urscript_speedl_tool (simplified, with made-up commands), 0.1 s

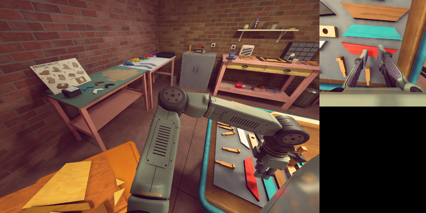R 433 492 212, 18 98 -5, -35 2 -94, 25. Base. Head -29 36. Camera 579, 0 58 81, 100 0 0

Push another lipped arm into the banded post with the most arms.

speedl(in_tool([-0.168, -0.028, 0.010, 0.00, -0.58, 0.01]), a=5)
rq_move(202)
set_base([0.000, 0.000, 0.00])
set_head([0.00, 0.00])
